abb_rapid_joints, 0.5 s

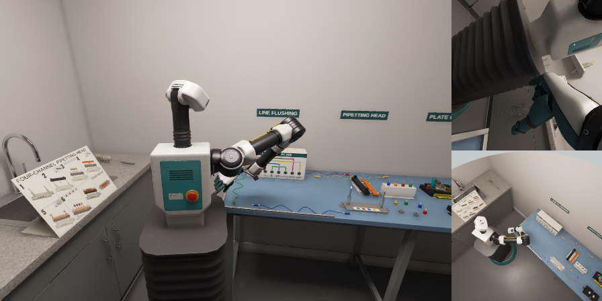R joints -45 120 127 -15 47 14, 232 -144 124, 9 52 -85, -79 56 26, 72, tips 15 -12 123, 15 106 124, 6 43 75, -10 40 66, -22 39 60. Torso joints 349. Base. Camera -821 -113 746, 94 -6 -34, -6 -100 0
MoveAbsJ [-45.5,120.1,127.0,-14.9,47.1,13.5], vmax, fine, tool0;
g_MoveTo 71.5;
Set_thumb [14.6,-12.0,122.7];
Set_index [15.1,105.7,123.7];
Set_middle [6.3,43.4,74.6];
Set_ring [-10.1,39.9,66.2];
Set_little [-21.6,38.9,59.6];
Set_torso [349.2];
Set_base [0.0,0.0,0.0];

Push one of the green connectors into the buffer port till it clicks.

MoveAbsJ [-43.5,117.9,127.8,-18.1,46.8,15.6], vmax, fine, tool0;
Set_thumb [14.7,-12.1,122.7];
Set_index [15.0,105.3,123.5];
Set_middle [6.1,42.7,75.0];
Set_ring [-10.1,40.0,66.1];
Set_little [-21.3,38.3,60.2];
Set_torso [301.5];
Set_base [0.1,0.0,0.0];
